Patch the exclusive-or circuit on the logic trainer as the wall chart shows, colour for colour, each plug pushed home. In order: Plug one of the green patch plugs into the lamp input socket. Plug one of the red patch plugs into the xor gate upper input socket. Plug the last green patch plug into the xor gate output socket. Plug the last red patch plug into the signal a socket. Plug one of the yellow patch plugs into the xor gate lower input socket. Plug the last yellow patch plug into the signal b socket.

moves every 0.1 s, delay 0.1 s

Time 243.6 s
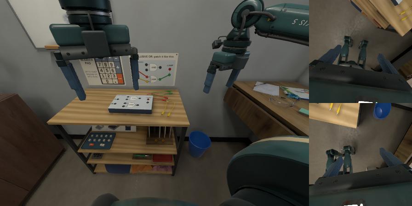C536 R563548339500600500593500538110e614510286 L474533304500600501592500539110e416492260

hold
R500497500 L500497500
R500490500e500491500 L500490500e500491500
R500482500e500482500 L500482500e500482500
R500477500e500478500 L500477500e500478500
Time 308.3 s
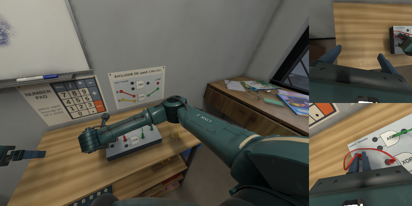C536 R445616339491574567599501513010e520561324 L393586293493586550599500513110e369539197

R500498501
R500497501
hold
hold
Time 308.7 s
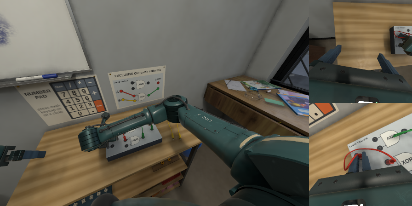C536 R446615338491576565599501513010e521561324 L394586293493587550599500513110e370539197

hold
R500497500501500500512
hold
hold
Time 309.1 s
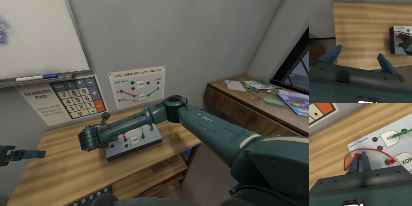C536 R446614339491575565599501513019e521561324 L394586293493587550599500513110e370539197

hold
R501500499
R501495494
R502488489499500500500
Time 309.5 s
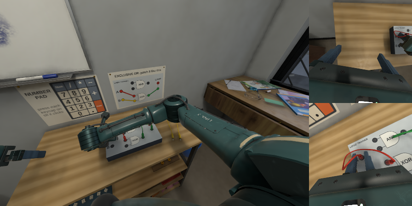C536 R446614338491575565599501513022e521561324 L394587293493587550599500513110e370539197

R503480482
R504473476e496487501
R504467471e493484500
R505463469e489477498
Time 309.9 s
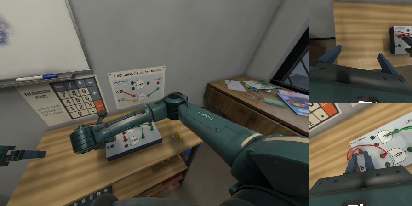C536 R447606330491576564599501513022e520557324 L394586293493587550599500513110e370539197

R506463468e487462497
R507464469499500500500e490453496
R512472478492501501500e504460501
R519481489484502502504e525471510
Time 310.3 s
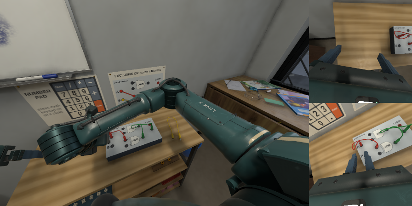C536 R449589317490576564599502513022e516542323 L394586293493587550599500513110e370539197

R529491500478503504500e545490518
R536500507475503504500e559509521
R540507513475503503500e563520517
R543510516477503503500e567523511
